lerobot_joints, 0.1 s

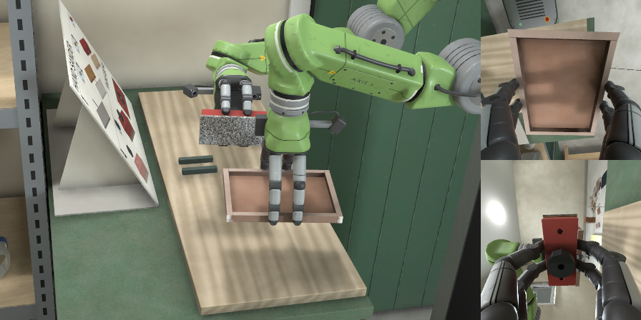R joints 0 -3 30 61 118 -96 116, 530 47 208, 18 98 -1, 0 -2 -100, 39, tips 18 -27 145, 18 28 146, -18 28 146, -18 -27 145. L joints 0 -20 80 49 126 140 26, 489 199 166, 0 0 -100, 17 98 0, 126, tips 18 74 146, 18 -71 147, -18 -71 147, -18 73 146. Torso joints 827. Base. Camera 849 1221 870, -23 -82 -52, -97 24 6
{"right_j1.pos": 0.4, "right_j2.pos": -3.5, "right_j3.pos": 30.5, "right_j4.pos": 60.6, "right_j5.pos": 118.5, "right_j6.pos": -95.5, "right_j7.pos": 116.1, "right_grip.pos": 31, "right_thumb_x.pos": 18.4, "right_thumb_y.pos": -27.0, "right_thumb_z.pos": 145.5, "right_index_x.pos": 18.4, "right_index_y.pos": 27.7, "right_index_z.pos": 145.7, "right_middle_x.pos": -18.4, "right_middle_y.pos": 27.9, "right_middle_z.pos": 146.1, "right_ring_x.pos": -18.4, "right_ring_y.pos": -26.9, "right_ring_z.pos": 145.3, "left_j1.pos": 0.2, "left_j2.pos": -19.8, "left_j3.pos": 80.3, "left_j4.pos": 48.5, "left_j5.pos": 126.0, "left_j6.pos": 140.0, "left_j7.pos": 25.8, "left_grip.pos": 100, "left_thumb_x.pos": 18.4, "left_thumb_y.pos": 73.8, "left_thumb_z.pos": 145.8, "left_index_x.pos": 18.4, "left_index_y.pos": -70.7, "left_index_z.pos": 146.8, "left_middle_x.pos": -18.4, "left_middle_y.pos": -70.8, "left_middle_z.pos": 146.6, "left_ring_x.pos": -18.4, "left_ring_y.pos": 73.3, "left_ring_z.pos": 146.1, "t1.pos": 826.8, "forward.pos": 0.0, "left.pos": 0.0, "turn_left.pos": 0.0}

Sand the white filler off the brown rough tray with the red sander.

{"right_j1.pos": 0.2, "right_j2.pos": -4.7, "right_j3.pos": 31.3, "right_j4.pos": 61.9, "right_j5.pos": 119.0, "right_j6.pos": -95.8, "right_j7.pos": 117.2, "right_grip.pos": 19, "right_thumb_x.pos": 18.3, "right_thumb_y.pos": 7.3, "right_thumb_z.pos": 129.7, "right_index_x.pos": 18.4, "right_index_y.pos": -19.8, "right_index_z.pos": 119.6, "right_middle_x.pos": -18.4, "right_middle_y.pos": -21.1, "right_middle_z.pos": 119.1, "right_ring_x.pos": -18.4, "right_ring_y.pos": 19.2, "right_ring_z.pos": 120.3, "left_j1.pos": 0.2, "left_j2.pos": -19.2, "left_j3.pos": 79.9, "left_j4.pos": 48.2, "left_j5.pos": 126.1, "left_j6.pos": 139.8, "left_j7.pos": 26.0, "left_grip.pos": 90, "left_thumb_x.pos": 18.4, "left_thumb_y.pos": 35.1, "left_thumb_z.pos": 150.7, "left_index_x.pos": 18.4, "left_index_y.pos": -7.4, "left_index_z.pos": 144.9, "left_middle_x.pos": -18.4, "left_middle_y.pos": -8.4, "left_middle_z.pos": 144.8, "left_ring_x.pos": -18.4, "left_ring_y.pos": -2.4, "left_ring_z.pos": 141.0, "t1.pos": 826.9, "forward.pos": 0.1, "left.pos": 0.0, "turn_left.pos": 0.0}
